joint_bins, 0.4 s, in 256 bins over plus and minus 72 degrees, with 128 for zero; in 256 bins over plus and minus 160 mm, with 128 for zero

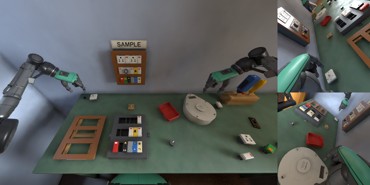R joints 76 59 -60 56 110 -95 -88, 522 -421 171, -2 -2 -100, 9 100 -2, 43, tips 15 7 125, 15 87 125, 7 44 74, -10 40 66, -22 39 59. L joints 57 43 -19 56 81 -98 -88, 563 386 142, 11 0 -99, -12 99 -2, 43, tips 15 -7 125, 15 -87 126, 6 -44 74, -10 -40 66, -22 -39 59. Torso joints 259. Base. Head 0 38. Camera 133 0 536, 72 0 -70, 0 -100 0

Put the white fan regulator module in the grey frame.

128 128 128 128 128 128 128 115 128 128 128 128 128 128 128 128 128 128 128 128 128 128 128 123 118 126 124 122 150 120 115 128 128 128 128 128 128 128 128 128 128 128 128 128 128 128 128 128 128 128 128 128
